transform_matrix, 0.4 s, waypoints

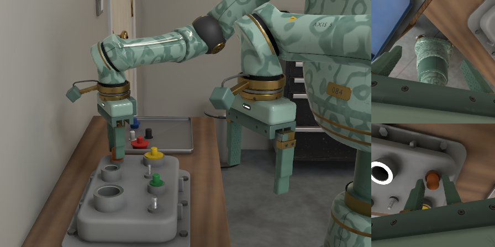R 457 -330 89, -1 0 -100, -9 -100 1, 33. L 397 90 191, 0 0 -100, 0 -100 0, 110. Base. Camera 868 689 525, -47 -82 -33, -87 49 1
right matrix: 0.996 -0.091 -0.015 0.457 -0.091 -0.996 -0.004 -0.330 -0.014 0.006 -1.000 0.089; gripper: 0.033
left matrix: 1.000 0.000 -0.001 0.397 0.000 -1.000 0.000 0.090 -0.001 0.000 -1.000 0.191; gripper: 0.110
base: 0.000 0.000 0.000

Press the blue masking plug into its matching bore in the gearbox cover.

right matrix: 0.996 -0.091 -0.014 0.447 -0.091 -0.996 -0.004 -0.348 -0.014 0.006 -1.000 0.123; gripper: 0.028
left matrix: 1.000 0.000 0.000 0.397 0.000 -1.000 0.000 0.091 0.000 0.000 -1.000 0.191
